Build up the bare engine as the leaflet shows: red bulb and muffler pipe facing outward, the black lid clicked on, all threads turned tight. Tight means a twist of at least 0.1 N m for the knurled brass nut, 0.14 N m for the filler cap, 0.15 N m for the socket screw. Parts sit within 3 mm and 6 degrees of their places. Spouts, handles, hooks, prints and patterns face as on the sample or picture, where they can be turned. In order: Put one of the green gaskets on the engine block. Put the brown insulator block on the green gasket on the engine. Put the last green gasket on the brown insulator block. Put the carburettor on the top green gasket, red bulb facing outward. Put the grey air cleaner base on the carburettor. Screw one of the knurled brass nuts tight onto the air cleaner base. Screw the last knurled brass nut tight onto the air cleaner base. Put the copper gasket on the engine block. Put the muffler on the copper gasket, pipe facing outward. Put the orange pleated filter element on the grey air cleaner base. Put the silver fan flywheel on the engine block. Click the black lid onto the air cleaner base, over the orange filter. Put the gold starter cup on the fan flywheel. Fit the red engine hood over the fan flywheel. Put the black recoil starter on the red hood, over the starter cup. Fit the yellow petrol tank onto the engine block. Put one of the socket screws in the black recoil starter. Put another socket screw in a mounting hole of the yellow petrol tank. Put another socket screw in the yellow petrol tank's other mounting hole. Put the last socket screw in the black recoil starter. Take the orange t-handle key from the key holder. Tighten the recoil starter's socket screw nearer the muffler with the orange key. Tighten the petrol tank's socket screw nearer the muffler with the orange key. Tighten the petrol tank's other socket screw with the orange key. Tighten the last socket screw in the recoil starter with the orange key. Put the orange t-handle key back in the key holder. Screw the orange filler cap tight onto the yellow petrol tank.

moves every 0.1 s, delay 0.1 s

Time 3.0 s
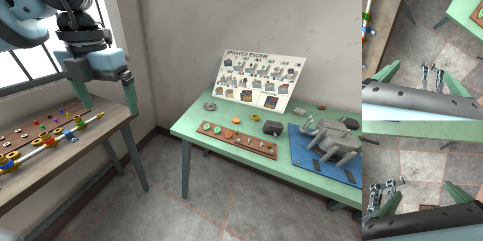C539 R646549227499600500598501478110e584508270 L458544317500600501598500479110e389511289 E512539

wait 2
R502499499500501499500
R505497498500503498500
R508494497499505496500e506505500
R511491496499507495500e508509501
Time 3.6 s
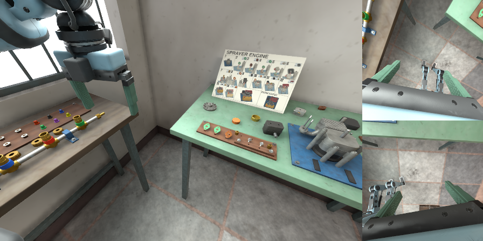C539 R647548227502600500597498475110e584508270 L458544317500600501598500479110e389511289 E512539

R515489495499509493500e510509500
R517486493499511492500e511510500
R519483492499512490500e512511500
R521480493499513488500e513513500
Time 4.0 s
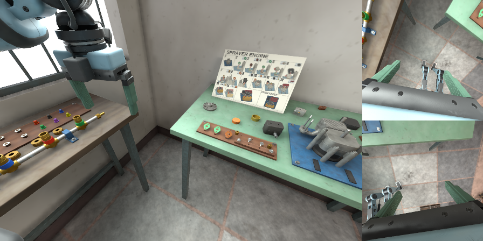C539 R654543224512599497591487462110e589512270 L458544317500600501598500479110e389511289 E512539

R522477493498513487500e515515499
R522473493498514486500e517518498
R522470495498514485500e518519497
R522467497497514483500e519521496
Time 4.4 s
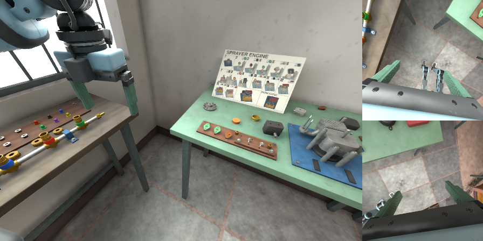C539 R663532221531595490577469444110e595518269 L458544317500600501598500479110e389511289 E512539

R521465500497513482500e519522495
R520464505496512482500e520522493
R518463510495511482500e521523491
R516465515495510481500e520523490
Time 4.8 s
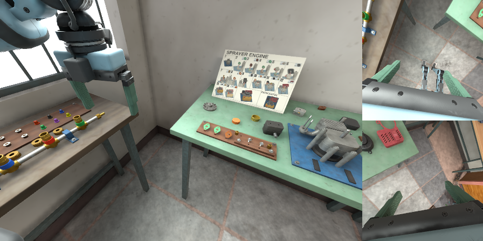C539 R673516222552582476554447434110e604528267 L458544317500600501598500479110e389511289 E512539

R515468521494508481500e518525490
R513473527493506482500e520524487
R512479533492505483500e520525485
R512487538492504485500e519524483
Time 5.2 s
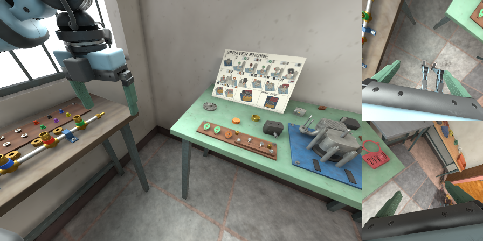C539 R679503233568562462529429435110e612538262 L458544317500600501598500479110e389511289 E512539

R511497541491503486500e518525482
R511506541490502488500e518523480
R511512537490501488500e518523477
R509509524493498486500e521520471
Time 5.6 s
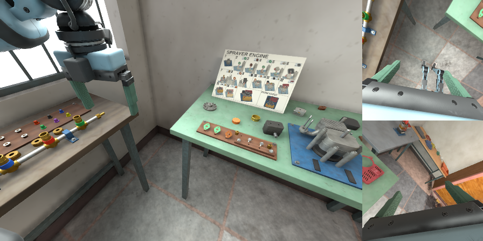C539 R683502251577541451510417446110e620549254 L458544317500600501598500479110e389511289 E512539

R504498512494494483500e524517463
R498490506494490483500e525511457
R494492508492487485500e523507456
R492498513489486488500e519504457
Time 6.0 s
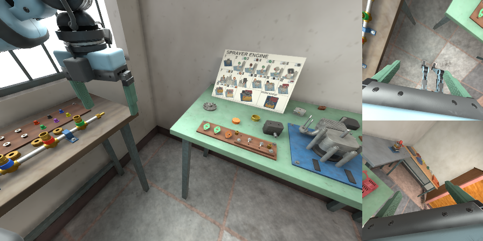C539 R684502257589516457494411455110e630556239 L458544317500600501598500479110e389511289 E512539

R491507516485486492500e516501458
R491518516480486497500e514499457
R494529515474487503500e511498460
R497535511469489507500e508497463
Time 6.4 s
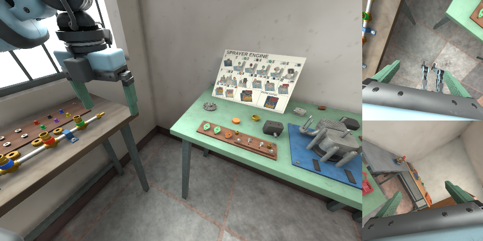C539 R680507264597498475493402479110e637557220 L458544317500600501598500479110e389511289 E512539

R498538508466491509500e506495467
R498539505467492510500e504494471
R497538502469493510500e503491474
R495535499472494509500
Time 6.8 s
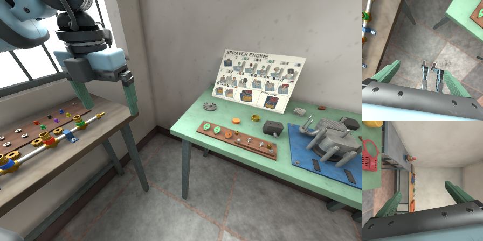C539 R679525267599502489505404529110e640555205 L458544317500600501598500479110e389511289 E512539

R494532497475495508500
R495529496477495507500
R496525495480496506500
R496521495484497505500
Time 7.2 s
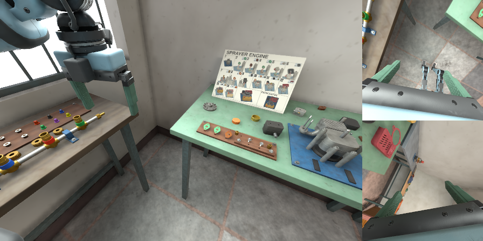C539 R677538265599510494511423563110e641550196 L458544317500600501598500479110e389511289 E512539

R496517495487498505500
R497512496490499504500
R498507497494499502500
R499504499
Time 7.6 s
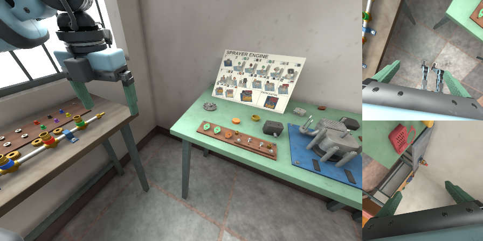C539 R675545263599515495513437576110e641547192 L458544317500600501598500479110e389511289 E512539

hold
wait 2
R500500500
R500502501499500501500
R499504503499499503500
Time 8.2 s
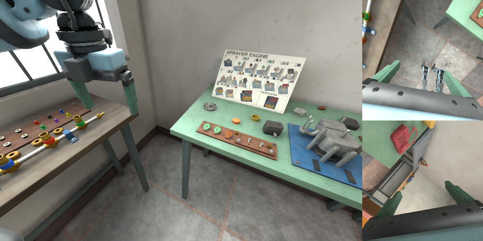C539 R675546263599515495513437577110e641546191 L458544317500600501598500479110e389511289 E512539

R497507504500498505500
R495510506500498507500
R494513509499497509500
R492516511498495511500e501500505
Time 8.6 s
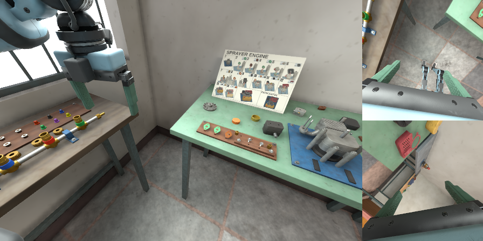C539 R674549265598522497516439578110e641547193 L458544317500600501598500479110e389511289 E512539

R489517513498494513500e500500507
R485517514499494514500e500502509
R482520516498493516500e500502510
R478519518498492517500e501499509
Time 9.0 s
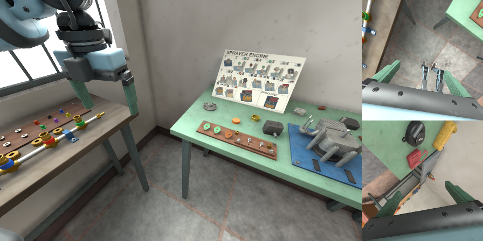C539 R669556270592540504520445581110e641548196 L458544317500600501598500479110e389511289 E512539

R474518519497491517500e501498510
R469515520497489518500e500499513
R466513520497489518500e500497514
R462511518497488518500e500495512
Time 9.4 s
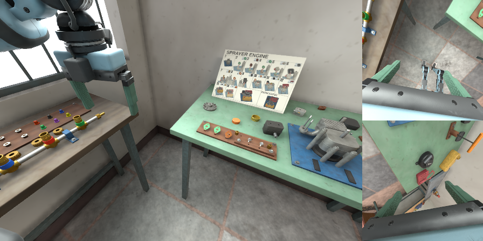C539 R658563278577562513522454586110e641548201 L458544317500600501598500479110e389511289 E512539

R460507516496488518500e500493513
R457505515495487518500e499492516
R455503512494486517500e499490515
R455501508492485515500e499489514
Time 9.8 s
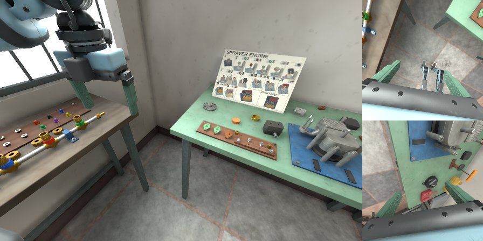C539 R640567286555581521516465592110e641545207 L458544317500600501598500479110e389511289 E512539

R456498504492484514500e498487514
R457495501492485514500e498486513
R459493498492486513500e497485511 Le500500500
R461492495492487511500e496483510
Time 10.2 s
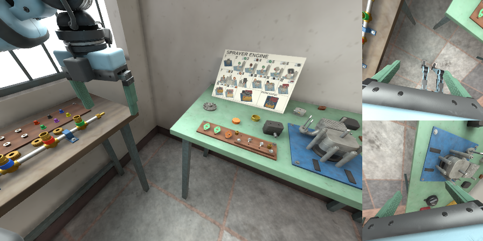C539 R621566288531593520501479598110e640540213 L458544317500600501598500479110e389511289 E512539

R465491493492488510500e496483509
R468490492492489509500e496484509
R472489491493490508500e497485505
R475489490494491508500e497486503
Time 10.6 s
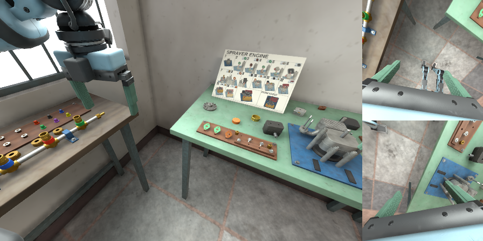C539 R605562285514598512485491598110e639533217 L458544317500600501598500479110e389511289 E512539

R479490490494492507500e497487503
R482491491495494505500e497488503
R486493493496495504500e497489502
R489494494497496503500e498493501
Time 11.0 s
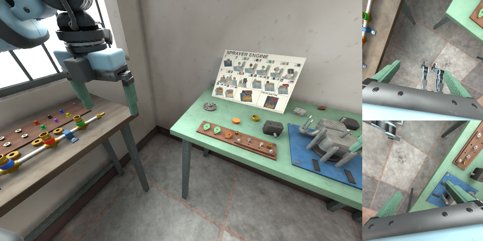C539 R596558280504600504474497596110e637527218 L458544317500600501598500479110e389511289 E512539

R493495495498498502500e498494501
R496498497498499502500
R498499499
hold
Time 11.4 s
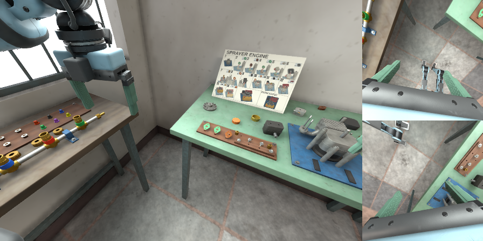C539 R592556278500600500470500595110e637524219 L458544317500600501598500479110e389511289 E512539

hold
B502500499
B508500496
B517499492
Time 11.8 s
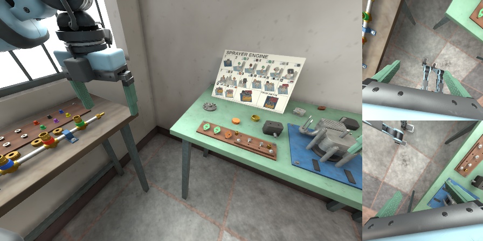C539 R592556278500600500470500595110e636524219 L458544317500600501598500479110e389511289 E512539

B528498487
B538497483
B547497479
B554496475
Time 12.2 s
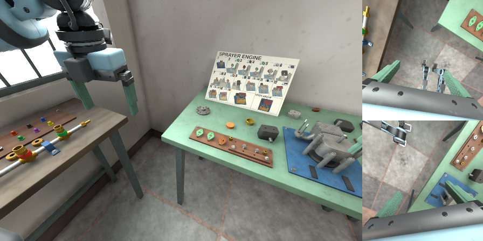C539 R592556278500600500470500595110e637524219 L458544317500600501598500479110e390511289 E512539

B559496473
B563495471
B566495470
B567495469
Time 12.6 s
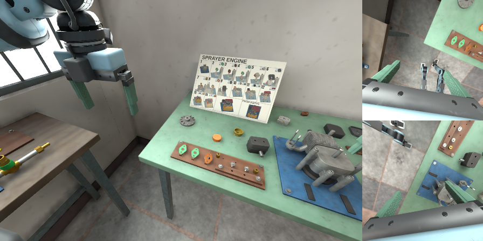C539 R592556278500600500470500595110e635524217 L458544317500600501598500479110e388511284 E512539

B565495470
B563495471
B558495473
B553496475
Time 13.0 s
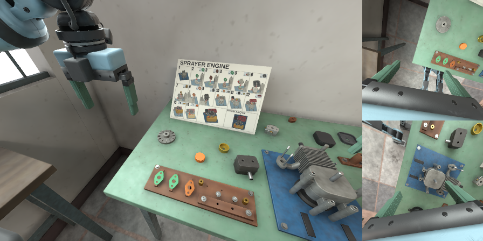C539 R592556278500600500470500595110e635524217 L458544317500600501598500479110e388511284 E512539

B545497479
B537498483
B528498487
B518499492
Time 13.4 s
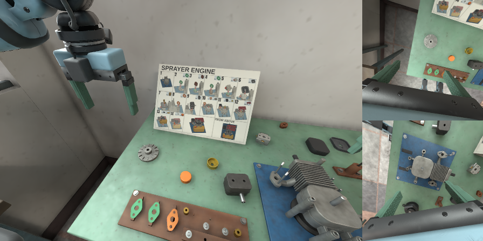C539 R592556278500600500470500595110e636524218 L458544317500600500598500479110e389511286 E512539

B507499496
hold
hold
hold
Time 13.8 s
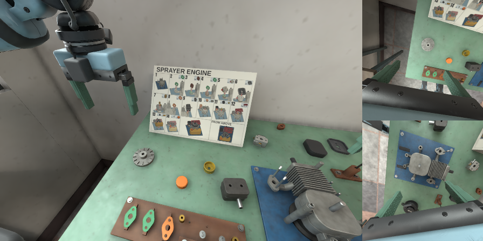C539 R592556278500600500470500595110e637524219 L458544317500600501598500479110e390511289 E512539

hold
hold
hold
hold
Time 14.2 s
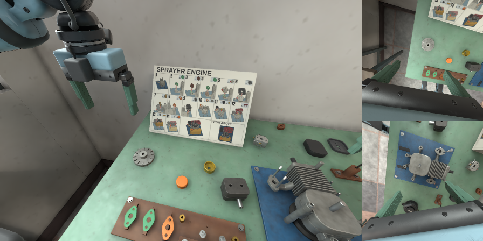C539 R592556278500600500470500595110e636524219 L458544317500600501598500479110e389511288 E512539

E495507
E479527
E461551
E452563
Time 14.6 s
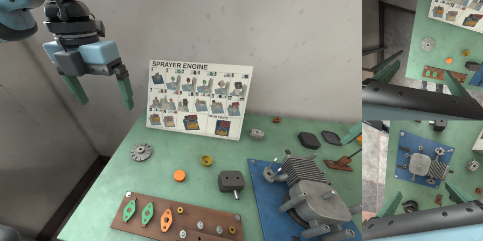C542 R590554283500600500465500594110e637523226 L454543316500600501599500483110e387510284 E509542

E460553
hold
hold
hold
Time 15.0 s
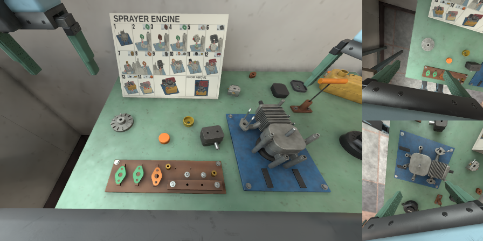C554 R580550300500600500451500587110e635519251 L441538310500600501600500499110e379506268 E500554

hold
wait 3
B500503500
B501510500
B502518500
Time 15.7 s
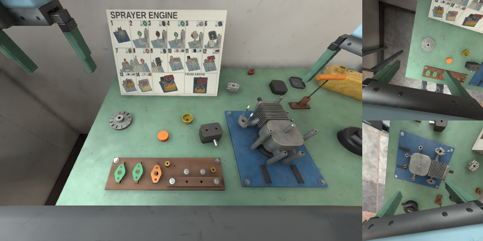C555 R579550301500600500450500587110e635519252 L440538310500600501600500500110e379506267 E500554

B503524500
B504525500
B503522500
B502514500
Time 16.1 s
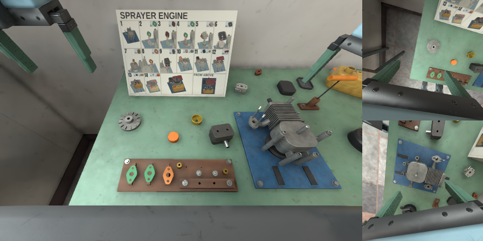C555 R579550300500600500450500587110e636519252 L440538310500600501600500500110e380506268 E500554

B501506500
hold
hold
hold
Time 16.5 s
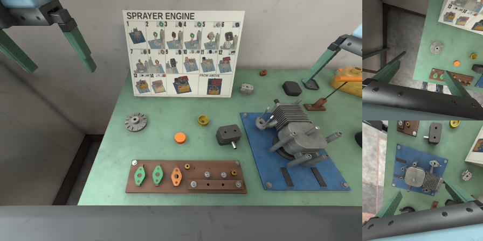C555 R579550300500600500450500587110e635519252 L440538310500600501600500500110e379506267 E500554

hold
hold
hold
R498501500 L499501499
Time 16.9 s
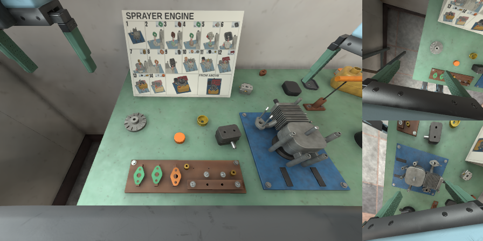C555 R579550300500600500450500587110e635519252 L440538310500600501600500500110e379506267 E500554

R489504497500497500500 L493505497
R478509493500493500500 L485511493
R464514490500488500500 L476518489
R454517487500485500500 L470523486
